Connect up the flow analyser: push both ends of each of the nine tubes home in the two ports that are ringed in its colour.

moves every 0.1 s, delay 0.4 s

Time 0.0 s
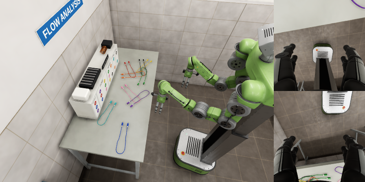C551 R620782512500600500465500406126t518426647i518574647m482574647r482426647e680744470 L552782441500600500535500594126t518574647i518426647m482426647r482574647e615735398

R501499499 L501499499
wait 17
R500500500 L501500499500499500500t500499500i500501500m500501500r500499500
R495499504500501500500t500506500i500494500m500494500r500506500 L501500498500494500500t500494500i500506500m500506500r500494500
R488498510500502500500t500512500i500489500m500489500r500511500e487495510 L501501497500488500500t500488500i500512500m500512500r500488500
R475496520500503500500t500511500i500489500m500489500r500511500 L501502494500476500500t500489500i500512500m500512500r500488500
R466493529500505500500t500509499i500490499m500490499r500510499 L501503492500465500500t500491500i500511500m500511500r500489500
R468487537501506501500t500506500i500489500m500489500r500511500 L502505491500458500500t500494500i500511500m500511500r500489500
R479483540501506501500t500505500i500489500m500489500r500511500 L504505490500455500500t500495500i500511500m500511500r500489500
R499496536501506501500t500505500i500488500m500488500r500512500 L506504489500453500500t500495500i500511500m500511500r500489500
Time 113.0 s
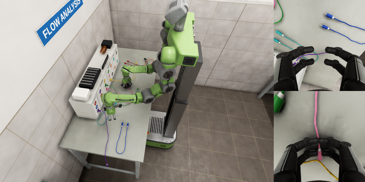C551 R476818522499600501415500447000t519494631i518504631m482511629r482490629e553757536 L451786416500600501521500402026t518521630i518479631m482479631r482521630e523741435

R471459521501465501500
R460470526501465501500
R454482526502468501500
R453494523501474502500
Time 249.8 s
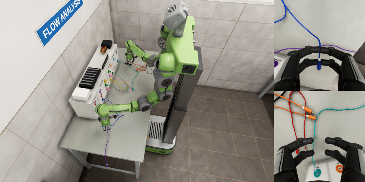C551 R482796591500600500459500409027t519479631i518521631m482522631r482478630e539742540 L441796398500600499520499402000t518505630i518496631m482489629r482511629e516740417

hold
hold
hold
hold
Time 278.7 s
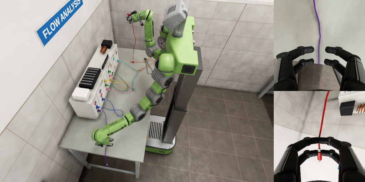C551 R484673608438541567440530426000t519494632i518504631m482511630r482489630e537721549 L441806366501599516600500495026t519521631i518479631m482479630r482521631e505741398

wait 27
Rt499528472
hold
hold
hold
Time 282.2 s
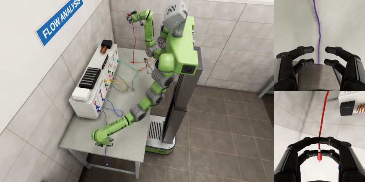C551 R484673608438541567440530426000t519494632i518504632m482511630r482489630e537721549 L441806366501599516600500495026t519521631i518479631m482479630r482521631e505741398

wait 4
R501499499
R501496494501499502500
R500491486502498504500
R498483473503496509500
R493478461503493512500
R481486456498491511500
R469500459493490507500
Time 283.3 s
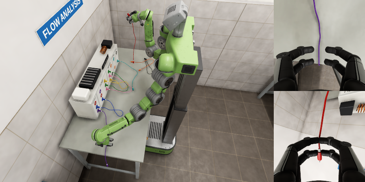C551 R484672606437540567440530426000t519494632i518504632m482511630r482489630e537721548 L441806366501599516600500495026t519521631i518479631m482479630r482521631e505741398

R463522474489491500500
R464541491488493493500
R467552502489495488500
R470554504490497487500
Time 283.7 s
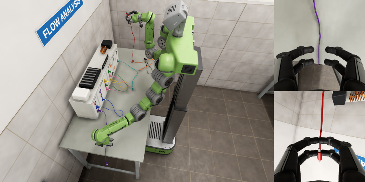C551 R475666588425530559445519419000t519494632i518504632m482511630r482489630e533723543 L441806366500599516600500495026t519521631i518479631m482479630r482521631e505741398

R474555502490497486500
R477556499490497486500
R480557495490497486500
R482558491491497487500e501508493
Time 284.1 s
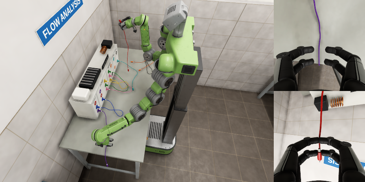C551 R462683585426546548452514413000t519494632i518504632m482511630r482489630e531727541 L440806366501599516600500495026t519521631i518479631m482479630r482521631e505741398

R485558487491496488500
R488558483491496488500
R491557479492497488500
R494556475492497488500
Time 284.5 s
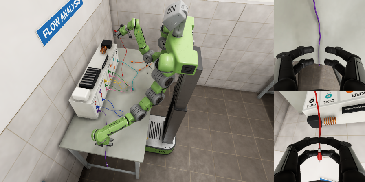C551 R452707584435567537458510410000t519494632i518504632m482511630r482489630e530730538 L441806366501599516600500495026t519521631i518479631m482479630r482521631e505741398

R499553470491497487500
R504550465491497486500
R507545459491497485500
R510540454492497485500
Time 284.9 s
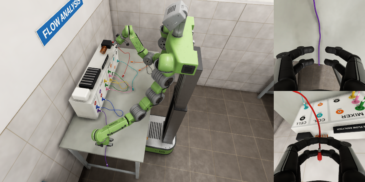C551 R447732576447581526464506407000t519494632i518504632m482511630r482489630e531735535 L441806366501599516600500495026t519521631i518479631m482479630r482521631e505741398

R511534449492497486500
R513528446493497486500
R515523444494497487500
R517519442495497488500
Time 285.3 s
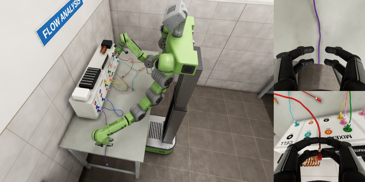C551 R449753560464592513469501405000t519494632i518504632m482511630r482489630e533737530 L441806366501599516600500495026t519521631i518479631m482479630r482521631e505741398

R521515442497497490500e510494486
R526512443498497491500e515491486
R531510445499497493500e521491488
R534508447499497495500e523492491
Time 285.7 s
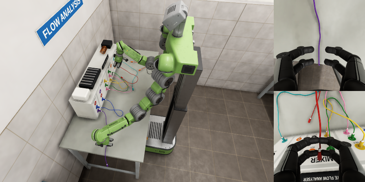C551 R455765537482598504473499404000t519494632i518504632m482511630r482489630e535737524 L441806366501599516600500495026t519521631i518479631m482479630r482521631e505741398

R536508447e525497493
R532508448499498499500
R515511446499497500500
R494514445499497500500
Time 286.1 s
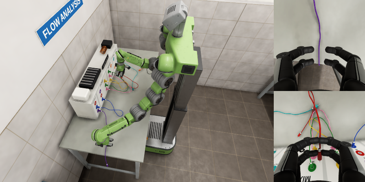C551 R466770513494600502476501403000t519494632i518504632m482511630r482489630e544733518 L441806366501599516600500495026t519521631i518479631m482479630r482521631e505741398

R473516449499497500500
R458517457
R450519466498498501500
R447521473498497502500
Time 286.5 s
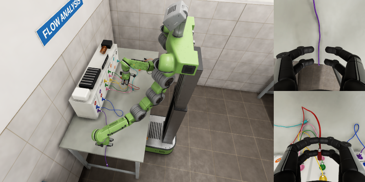C551 R476774490495600503480502402000t519494632i518504632m482511630r482489630e545736514 L441806366500599516600500495026t519521631i518479631m482479630r482521631e505741398

R449523482
R453524490
R466521497499499502500
R478514501
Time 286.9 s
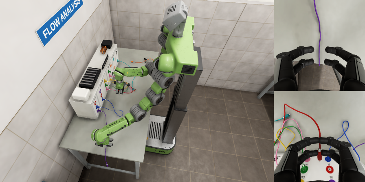C551 R459783473496600502483502401000t519494632i518504632m482511630r482489630e526737504 L440806366501599516600500495026t519521631i518479631m482479630r482521631e505741398

R489506503
hold
hold
hold
